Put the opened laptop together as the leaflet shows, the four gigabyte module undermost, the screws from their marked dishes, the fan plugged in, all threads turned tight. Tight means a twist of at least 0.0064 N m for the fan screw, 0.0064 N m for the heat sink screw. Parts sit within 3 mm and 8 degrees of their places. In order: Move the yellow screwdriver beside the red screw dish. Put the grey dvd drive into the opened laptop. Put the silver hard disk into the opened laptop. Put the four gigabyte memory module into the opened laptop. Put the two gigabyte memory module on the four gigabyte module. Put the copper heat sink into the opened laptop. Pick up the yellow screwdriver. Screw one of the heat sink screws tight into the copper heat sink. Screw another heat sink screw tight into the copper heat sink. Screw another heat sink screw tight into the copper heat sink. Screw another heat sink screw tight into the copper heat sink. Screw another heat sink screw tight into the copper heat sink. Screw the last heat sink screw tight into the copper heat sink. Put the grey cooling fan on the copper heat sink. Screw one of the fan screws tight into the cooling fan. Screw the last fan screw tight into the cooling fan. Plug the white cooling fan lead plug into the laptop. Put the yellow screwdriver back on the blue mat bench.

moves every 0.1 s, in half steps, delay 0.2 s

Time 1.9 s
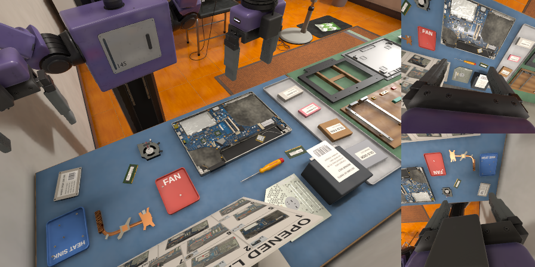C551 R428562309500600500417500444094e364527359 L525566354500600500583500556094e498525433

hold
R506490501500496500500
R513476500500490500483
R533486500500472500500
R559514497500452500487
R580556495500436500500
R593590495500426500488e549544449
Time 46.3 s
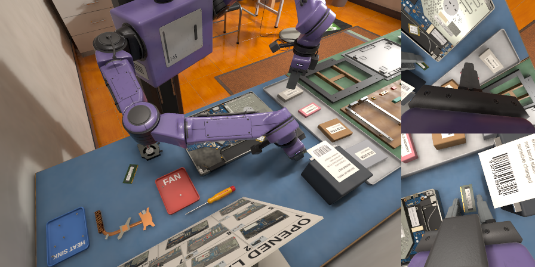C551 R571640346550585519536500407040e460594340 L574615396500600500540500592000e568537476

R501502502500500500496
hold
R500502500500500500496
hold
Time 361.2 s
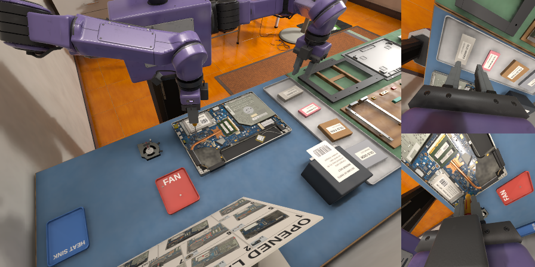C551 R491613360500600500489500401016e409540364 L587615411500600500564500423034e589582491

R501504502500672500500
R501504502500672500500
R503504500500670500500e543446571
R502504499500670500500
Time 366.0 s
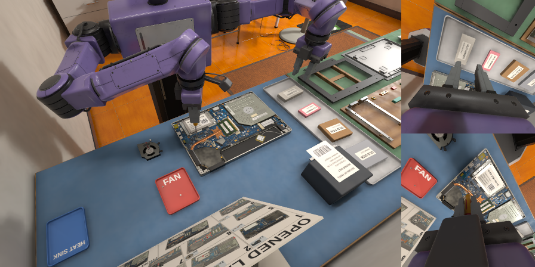C551 R492612360500600500502500600016e411580352 L587615411500600500564500423034e589582491

R499504498500658500500e485438504
R499504498500668500500
R497504500500670500500e487432510
R496504498500672500500
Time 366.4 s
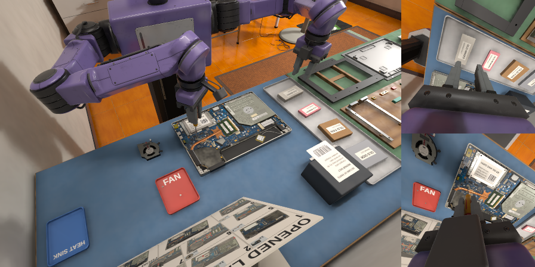C551 R491613360500600500553500584016e409574352 L587615411500600500564500423034e589582491

R497504500500670500500e491434515
R497504500501670502500
R497504500501670502500e498434520
R498504501501672502500
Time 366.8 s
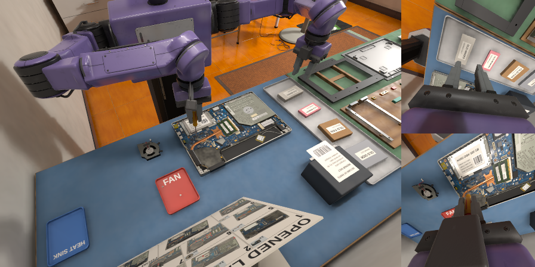C551 R491613359500600500599500511016e407563354 L587615411500600500564500423034e589582491

R497504502500672500500e501432527
R497504502500670500500
R497504502500670500500e506434533
R500504503501670502500
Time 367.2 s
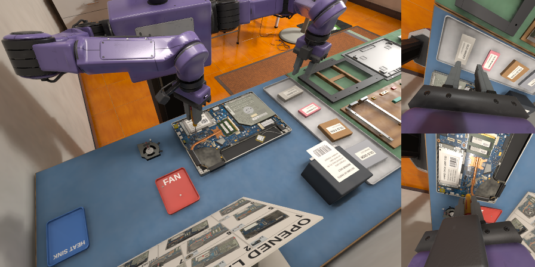C551 R491613360500600500571500429016e407552358 L587615411500600500564500423034e589582491

R500504503501670502500e516432543
R501504502501670502500
R501504502500672500500e522436551
R501504502500672500500
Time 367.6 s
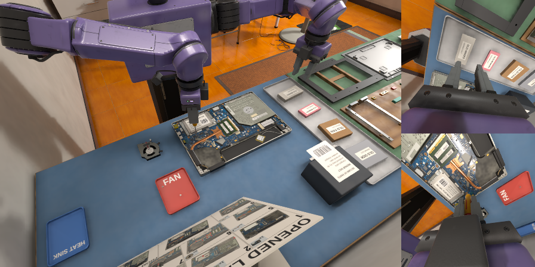C551 R491613360500600500489500401016e408541363 L587615411500600500564500423034e589582491

R501504502500672500500e530438558
R501504502500670500500
R503504500500670500500e538444567
R503504500500670500500
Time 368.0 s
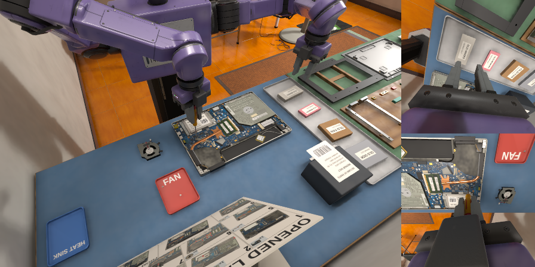C551 R491613360500600500415500447016e412531372 L587615411500600500564500423034e589582491

R502504499500670500500e547454575
R502504499500670500500
R502504499500672500500e553466578
R502504499500672500500
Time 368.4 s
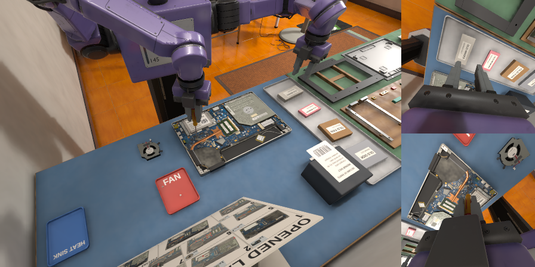C551 R491613360500600500406500533016e418523382 L587615411500600500564500423034e589582491

R502504499500662500500
R502504499498620501500
R500504500498572501500
R500504500e510498510
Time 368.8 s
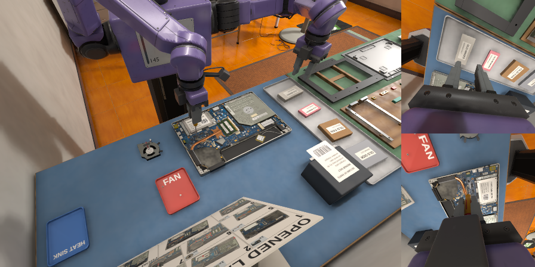C551 R491613360500600500467500594016e426518394 L587615411500600500564500423034e589582491

R499504498500512500500e502500499
R499504498
hold
hold
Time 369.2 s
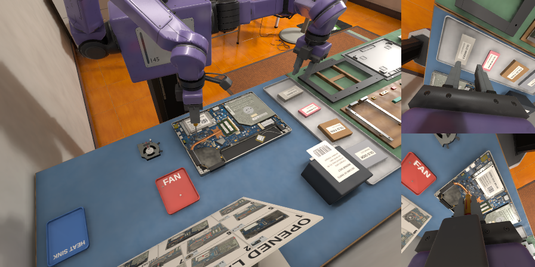C551 R492613360500600500497500600016e429517398 L587615411500600500564500423034e589582491

hold
R498494501500450500500
R498486501500400500500
R498484501500356500500e448514437
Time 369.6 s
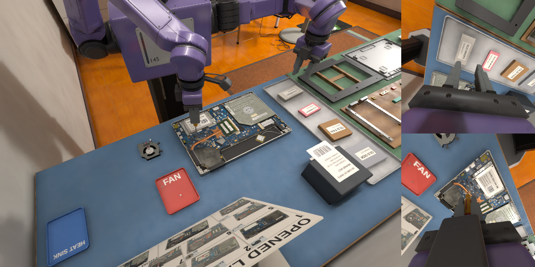C551 R492613360500600500498500600016e429517398 L587615411500600500564500423034e589582491

R498488501500338500500e445524424
R498494501500332500500e446534418
R498498501500332500500
R497500500500332500500e454546422
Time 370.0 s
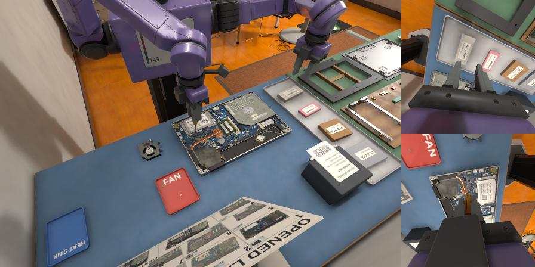C551 R491611360500600500442500581016e423519391 L587615411500600500564500423034e589582491

R497500500500332500500
R496500498500332500500e459558425
R496500498500332500500
R498500497500332500500e468566434
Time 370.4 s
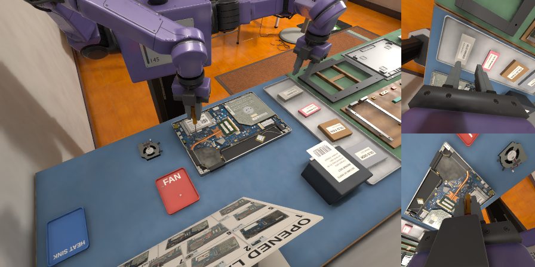C551 R491611361500600500400500505016e415525379 L587615411500600500564500423034e589582491

R499500498500332500500
R499504498500330500500e478572443
R500508497500338500500
R499514496500380500500
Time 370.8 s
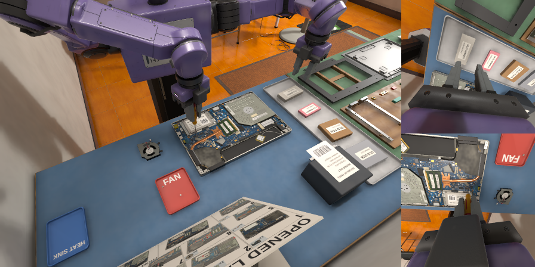C551 R491611360500600500433500425016e410534369 L587615411500600500564500423034e589582491

R500516497500438500500
R500512500500516500500e502502499
R500508503500580500500e508474517
R500506503500624500500e514454530
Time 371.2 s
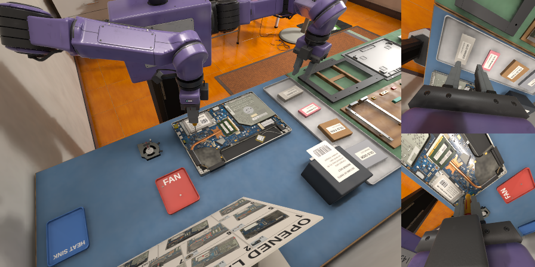C551 R491613360500600500498500400016e408543362 L587615411500600500564500423034e589582491

R500506503500644500500
R501506502500652500500e523440548
R501506502500656500500
R501506502500658500500e531446555
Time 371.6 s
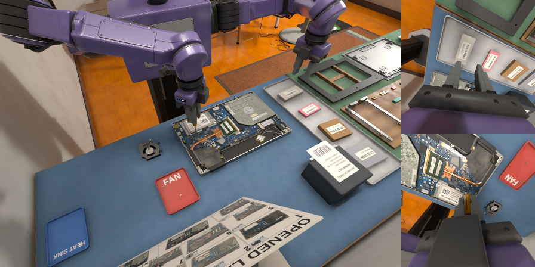C551 R491613360500600500452500412016e409538366 L587615411500600500564500423034e589582491

R503506500500658500500
R503506500500658500500
R502506499500658500500e541452565
R502506499500658500500
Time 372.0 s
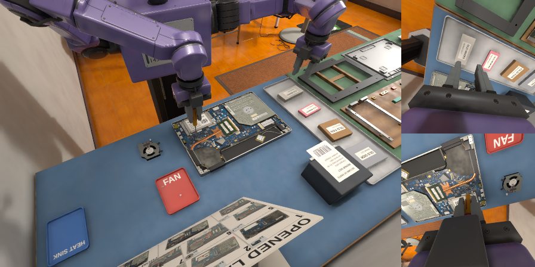C551 R491613360500600500403500474016e413529374 L587615411500600500564500423034e589582491

R502506499500658500500
R500506497500658500500e547468570
R500506497500652500500
R500506497500614500500
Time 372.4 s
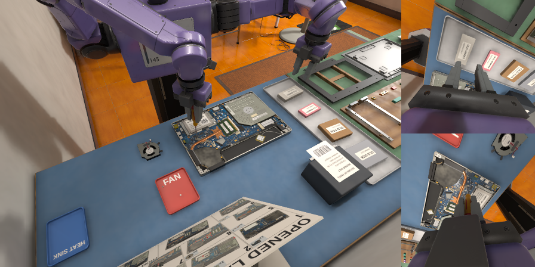C551 R491613360500600500415500552016e420522384 L587615411500600500564500423034e589582491

R499506498500570500500
hold
hold
hold
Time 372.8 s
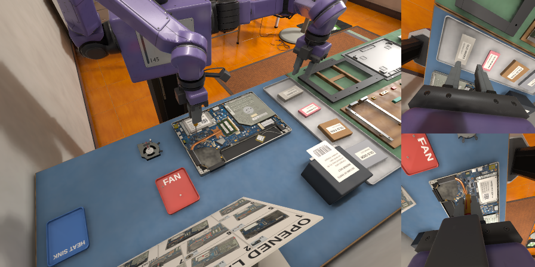C551 R492613360500600500463500593016e425518393 L587615411500600500564500423034e589582491

hold
R493490491500500500500 L482492494500496500500
R484474480497494500500 L462486487500490500497
R467456455494484499500 L429482474500480500500
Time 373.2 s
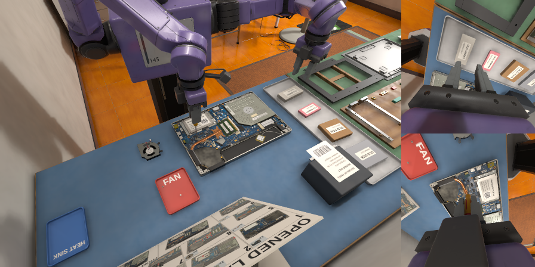C551 R492613360500600500468500595016e426518394 L587615411500600500564500423034e589582491

R451442434492476499500 L400484467500472500500
R434434412489466499500e424494478 L371492459500464500500
R422432398486460498500 L353498453500460500496
R415434386484456500500 L344504450500456500500
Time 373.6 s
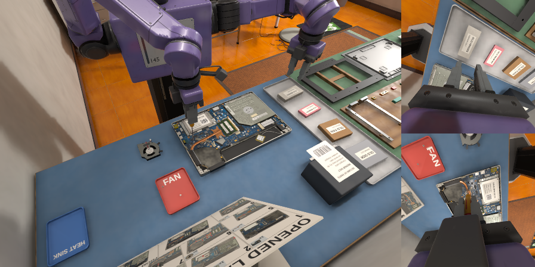C551 R488608355500600498462502592016e421517393 L579612408500600500570500429031e590581488

R412436381484454500500 L340508448500456500500
R410438380483452501500e416516467 L340512448500454500500
R408442379483452501500e417522466 L340514448500456503496
R406444378481452502500e422528465 L340516448500454503500e483462343
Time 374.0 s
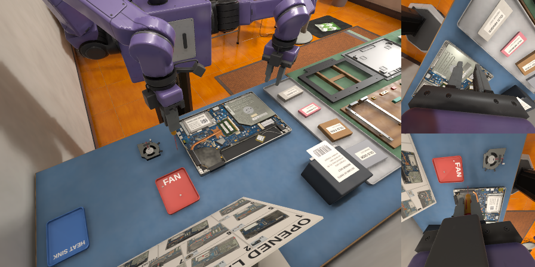C551 R476598339503600491443509581016e408517389 L556613400501600500584500446027e594576473

R405446376481452505500e431530468 L338518449498456501500e468462337
R408446377481452505500e438534467 L338520449498454501500e450462333
R410448380481454505500e447536468 L337522448498456501496e434460336
R416452390482458506500e455534469 L338522447498454501500e416462342
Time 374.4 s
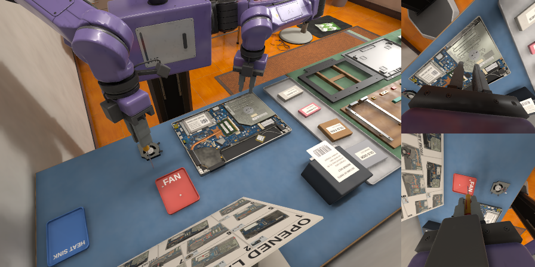C551 R462589320506598483424516563016e396521384 L532615393501600501595500467023e592570449

R426458403484464505500 L338522447498456501500e402466350
R442468426487472506500 L338524447498454501500e388470361
R459476445491478505500 L340524448498456501496e378474374
R475486469 L340526448498456501500e368478387
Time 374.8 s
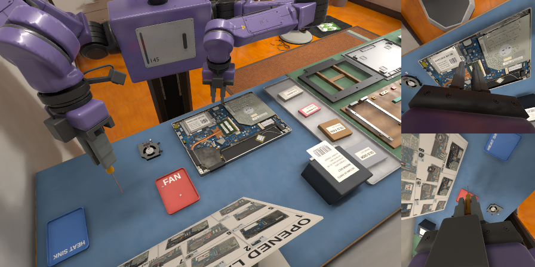C551 R449581303508597475411518542016e388526379 L507618385501600501600499491019e581564424

L340528448497456502500e361484401
R495498494497498500500 L340530445497456502500e354490414
L341532447497456502500e349498428
L348534449498458501500e350504442
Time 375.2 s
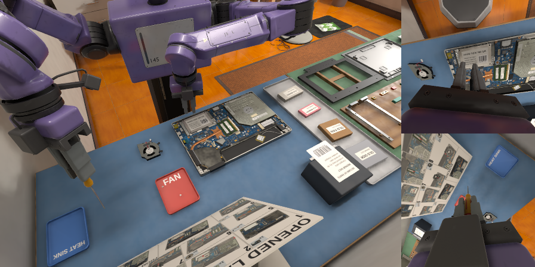C551 R443578296509596473407518532016e387529377 L483622377501600501599499514015e561560405

L359538453498460501500e359512456
L385540461497466502500e381518469
L412540470497474502500e410522479
L447540481e447522488
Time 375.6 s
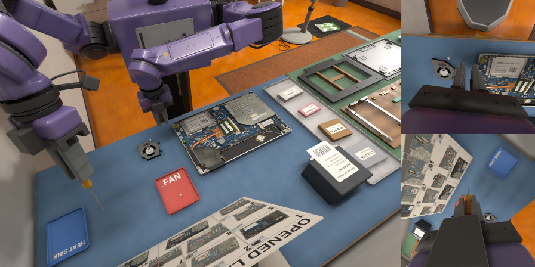C551 R443578296509595472407519532016e386529377 L460627369501600501593499536015e538560395

L473538488e471520492
L489528493e489514496
Le498512497
hold
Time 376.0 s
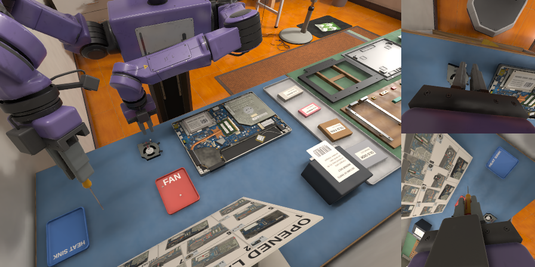C551 R443578296509595472407519532016e386529377 L448633366500600501589499546015e526563393

hold
hold
L500516500
L500530500500498500500
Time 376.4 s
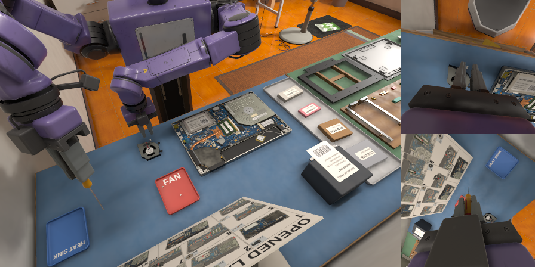C551 R443578296509595472407519532016e386529377 L448635365500600500589500546015e526564392

L500538500
L500536500
L500526500
L500516500500500500496
